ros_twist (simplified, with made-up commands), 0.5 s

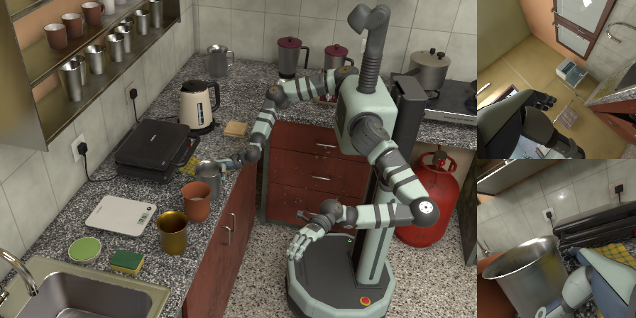R 625 94 65, 47 81 -36, 87 -50 1, 81, tips 13 -25 95, 18 103 96, 4 104 97, -11 104 94. L 357 618 207, 44 62 -65, -37 -53 -76, 81, tips 13 10 103, 18 -89 104, 3 -90 105, -11 -90 102. Camera 528 1511 1220, -1 -80 -60, -100 0 1

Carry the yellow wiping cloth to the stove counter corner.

right_twist: {linear: {x: 0.000, y: -0.004, z: -0.002}, angular: {x: 0.00, y: 0.00, z: 0.00}}
right_gripper: {position: 0.081}
right_thumb: {thumb_x: 0.000, thumb_y: 0.000, thumb_z: 0.000}
right_index: {index_x: 0.000, index_y: 0.000, index_z: 0.000}
right_middle: {middle_x: 0.000, middle_y: 0.000, middle_z: 0.000}
right_ring: {ring_x: 0.000, ring_y: 0.000, ring_z: 0.000}
left_twist: {linear: {x: 0.000, y: 0.000, z: 0.000}, angular: {x: 0.00, y: 0.00, z: 0.00}}
left_gripper: {position: 0.081}
left_thumb: {thumb_x: 0.000, thumb_y: 0.000, thumb_z: 0.000}
left_index: {index_x: 0.000, index_y: 0.000, index_z: 0.000}
left_middle: {middle_x: 0.000, middle_y: 0.000, middle_z: 0.000}
left_ring: {ring_x: 0.000, ring_y: 0.000, ring_z: 0.000}
